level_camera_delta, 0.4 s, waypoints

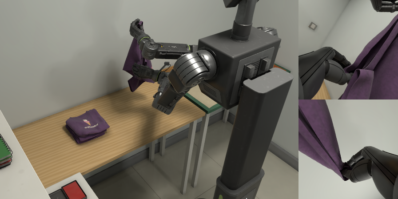R -27 641 1519, 22 -34 91, -97 0 24, 0, tips 15 37 103, 16 49 106, 3 47 105, -10 41 102, -23 43 92. L -39 859 1485, -56 8 82, 79 34 51, 5, tips 13 -30 104, 17 -47 105, 3 -49 105, -10 -48 103, -23 -49 92. Base. Camera 1181, 2 59 81, 100 -3 0

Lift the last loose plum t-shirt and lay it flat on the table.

R500500500t500515493i500486495m501495498l500500500 L501501501500500500495t502480492i499511495m500506497r500505500l500505500 B500500500
